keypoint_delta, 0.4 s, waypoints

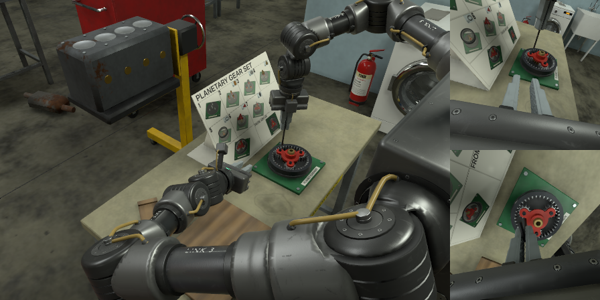R 200 657 913, 0 100 0, 100 0 8, 5. L 62 678 736, 49 38 79, 85 0 -53, 19. Base. Camera 821, 1 64 77, 100 -1 0

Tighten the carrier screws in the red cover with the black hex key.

R522497445505499503496500499 L500500500500500500500500500 B500500500
